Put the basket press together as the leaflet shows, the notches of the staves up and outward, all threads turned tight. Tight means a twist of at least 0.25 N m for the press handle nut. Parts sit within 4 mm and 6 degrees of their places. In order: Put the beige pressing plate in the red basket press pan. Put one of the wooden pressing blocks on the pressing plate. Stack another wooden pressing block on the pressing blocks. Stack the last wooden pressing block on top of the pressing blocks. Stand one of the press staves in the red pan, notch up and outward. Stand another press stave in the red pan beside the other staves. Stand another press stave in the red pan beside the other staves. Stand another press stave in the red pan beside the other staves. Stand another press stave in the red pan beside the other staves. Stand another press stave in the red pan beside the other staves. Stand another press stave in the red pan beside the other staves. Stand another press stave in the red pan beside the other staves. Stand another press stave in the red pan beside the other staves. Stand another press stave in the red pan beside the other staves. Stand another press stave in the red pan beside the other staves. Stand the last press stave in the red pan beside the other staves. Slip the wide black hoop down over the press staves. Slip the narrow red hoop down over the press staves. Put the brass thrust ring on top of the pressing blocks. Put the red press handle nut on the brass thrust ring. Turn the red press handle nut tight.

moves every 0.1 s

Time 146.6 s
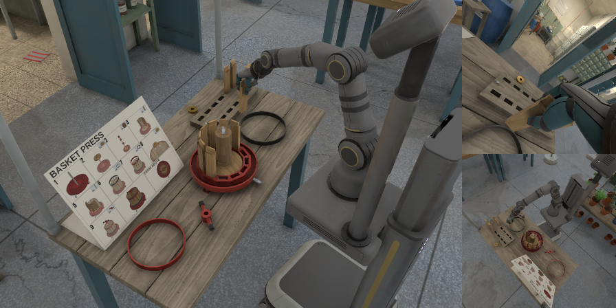C544 R518732568498600505428494570010t513528605i518550606m503549606e586655495

R517497427502514501500
R517498427502514500500
R517497428502515500500
R516497429503515500500
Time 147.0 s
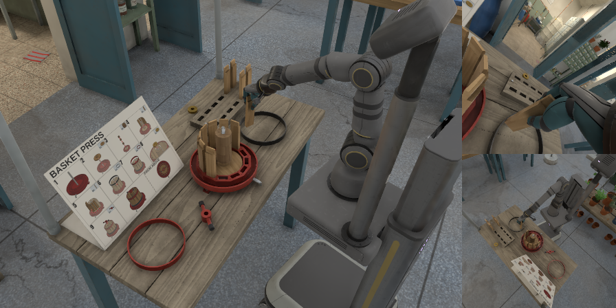C544 R523731544498600508440492580010t513528605i518550606m503549606e598650480

R516496430504516500500
R516496430504515500500
R515496430504516500500
R511496429504516500500
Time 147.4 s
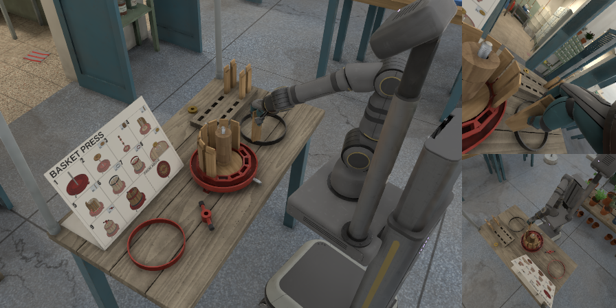C544 R528730522498599513454488588010t513528605i518550606m503549606e610650473

R505497428504516499500
R495498428503516499500
R484499430503515499500
R471500435503516499500
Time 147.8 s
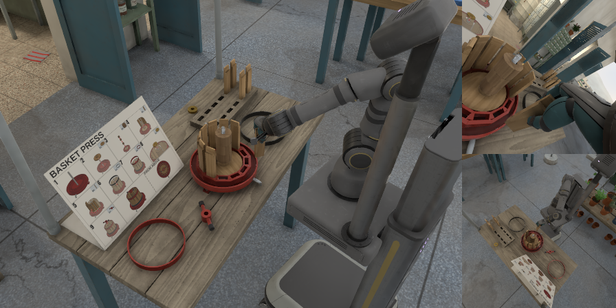C544 R529729500501599517470484594010t513528605i518550606m503549606e608650472

R460500440503516499500
R449501450503516499500
R441502463503515499500
R436504485503515499500
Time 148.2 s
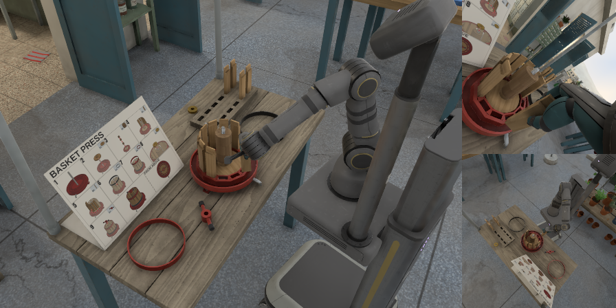C544 R514729482505598520486481597010t513528605i518550606m503549606e584653474

R439508502503514499500
R454516512502510500500
R471521513501506500500
R487518509
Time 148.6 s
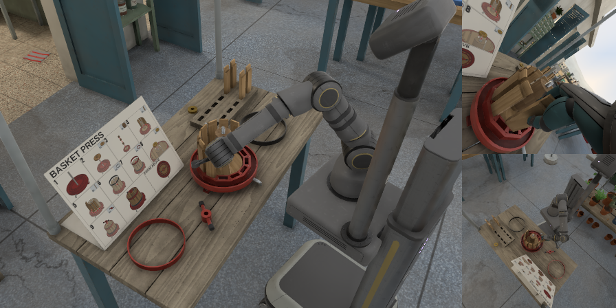C544 R498733483509597522499478598010t513528605i518550606m503549606e564663474

hold
hold
hold
hold
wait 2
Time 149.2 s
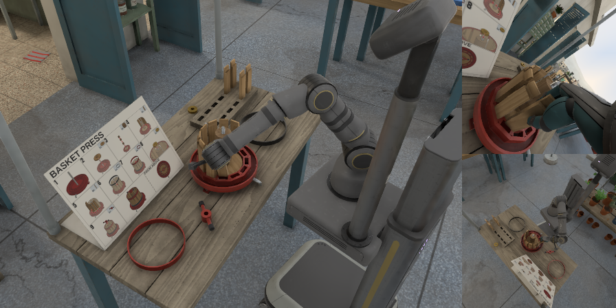C544 R497736484509597522499478598010t513528605i518550606m503549606e562664475

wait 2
R502500503499496500500
R504501504498493500500
R504503504498492500500
R503505503498495500500
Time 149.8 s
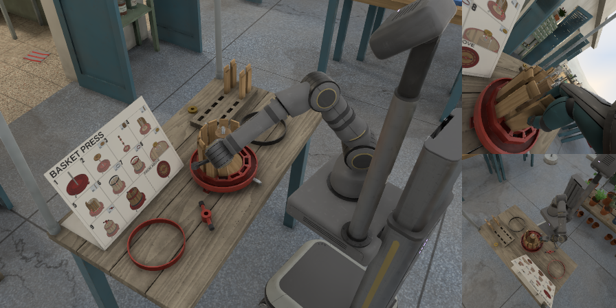C544 R497736485508598521494480598010t513528605i518550606m503549606e565662475

R500505501
R498504500
R498503499
R497502498
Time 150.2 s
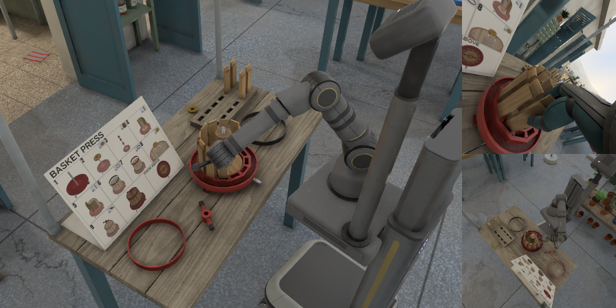C544 R497738484507598520492481598010t513528605i518550606m503549606e564663475

R497503498
R498503499499500501500
R501503504495500503500
R505504511490501505500
